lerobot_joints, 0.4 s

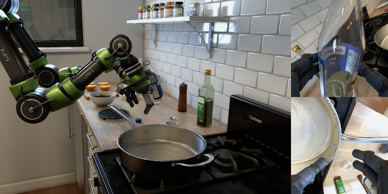R joints 14 14 117 -8 -102 -123, 559 -292 205, 21 40 -89, -42 86 28, 47, tips 0 -32 145, 12 31 146, -12 32 146. L joints -13 22 86 54 -82 5, 696 -83 241, 70 -68 -19, -65 -51 -57, 56, tips 0 36 145, 12 -36 146, -12 -37 146. Torso joints 755. Camera 243 -1172 485, 35 90 -25, 93 -35 1
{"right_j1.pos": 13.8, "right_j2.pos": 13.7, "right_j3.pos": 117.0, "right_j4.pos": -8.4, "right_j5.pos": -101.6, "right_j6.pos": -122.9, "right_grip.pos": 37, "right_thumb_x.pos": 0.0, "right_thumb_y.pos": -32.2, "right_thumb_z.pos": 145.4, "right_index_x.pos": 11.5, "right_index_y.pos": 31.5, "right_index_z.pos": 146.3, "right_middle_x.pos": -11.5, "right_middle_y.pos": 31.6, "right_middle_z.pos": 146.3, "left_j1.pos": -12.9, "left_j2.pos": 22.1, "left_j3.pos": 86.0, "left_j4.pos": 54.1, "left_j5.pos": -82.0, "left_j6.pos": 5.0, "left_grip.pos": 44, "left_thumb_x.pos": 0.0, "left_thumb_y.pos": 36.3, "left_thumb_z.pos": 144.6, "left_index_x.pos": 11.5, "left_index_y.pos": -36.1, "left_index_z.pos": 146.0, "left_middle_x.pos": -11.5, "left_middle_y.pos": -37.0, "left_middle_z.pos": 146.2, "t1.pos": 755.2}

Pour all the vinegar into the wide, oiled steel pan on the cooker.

{"right_j1.pos": 30.0, "right_j2.pos": 9.8, "right_j3.pos": 121.6, "right_j4.pos": -3.2, "right_j5.pos": -105.6, "right_j6.pos": -117.6, "right_grip.pos": 37, "right_thumb_x.pos": 0.0, "right_thumb_y.pos": -32.3, "right_thumb_z.pos": 145.3, "right_index_x.pos": 11.5, "right_index_y.pos": 31.5, "right_index_z.pos": 146.3, "right_middle_x.pos": -11.5, "right_middle_y.pos": 31.9, "right_middle_z.pos": 146.2, "left_j1.pos": -21.8, "left_j2.pos": 23.4, "left_j3.pos": 86.0, "left_j4.pos": 39.9, "left_j5.pos": -83.1, "left_j6.pos": 2.5, "left_grip.pos": 33, "left_thumb_x.pos": 0.0, "left_thumb_y.pos": 4.8, "left_thumb_z.pos": 134.6, "left_index_x.pos": 11.5, "left_index_y.pos": -10.2, "left_index_z.pos": 139.6, "left_middle_x.pos": -11.5, "left_middle_y.pos": -10.2, "left_middle_z.pos": 139.7, "t1.pos": 755.3}
